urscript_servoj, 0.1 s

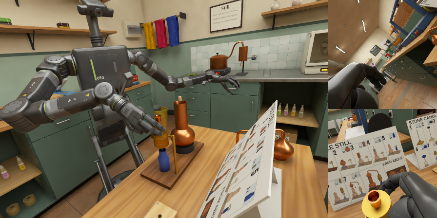R joints 59 30 -70 104 25 -56 109, 538 24 207, 19 70 -69, 97 -26 0, 67, tips 15 4 125, 23 86 126, 6 86 125, -10 42 59, -22 41 53. L joints -7 47 52 63 105 -56 -88, 370 729 172, 67 17 -72, -74 17 -65, 54, tips 15 -12 124, 24 -81 125, 7 -82 126, -10 -40 66, -22 -39 59. Torso joints 341. Base. Camera 992 -218 446, -81 49 -33, 55 83 -11
servoj([1.0287, 0.5160, -1.2268, 1.8183, 0.4338, -0.9777, 1.8964]) # right
rq_move(78) # right
set_thumb([0.015, 0.004, 0.125]) # right
set_index([0.023, 0.086, 0.126]) # right
set_middle([0.006, 0.086, 0.125]) # right
set_ring([-0.010, 0.042, 0.059]) # right
set_little([-0.022, 0.041, 0.053]) # right
servoj([-0.1213, 0.8122, 0.9093, 1.1018, 1.8402, -0.9697, -1.5320]) # left
rq_move(112) # left
set_thumb([0.015, -0.012, 0.124]) # left
set_index([0.024, -0.081, 0.125]) # left
set_middle([0.007, -0.082, 0.126]) # left
set_ring([-0.010, -0.040, 0.066]) # left
set_little([-0.022, -0.039, 0.059]) # left
set_torso([0.341])
set_base([0.000, 0.000, 0.0000])

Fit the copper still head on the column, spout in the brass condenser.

servoj([1.0573, 0.5893, -1.1982, 1.8888, 0.5085, -0.9974, 1.8678]) # right
rq_move(79) # right
set_thumb([0.015, 0.006, 0.125]) # right
set_index([0.023, 0.087, 0.126]) # right
set_middle([0.006, 0.087, 0.125]) # right
set_ring([-0.010, 0.041, 0.063]) # right
set_little([-0.022, 0.040, 0.057]) # right
servoj([-0.1223, 0.8119, 0.9096, 1.1038, 1.8397, -0.9691, -1.5308]) # left
set_little([-0.021, -0.039, 0.059]) # left
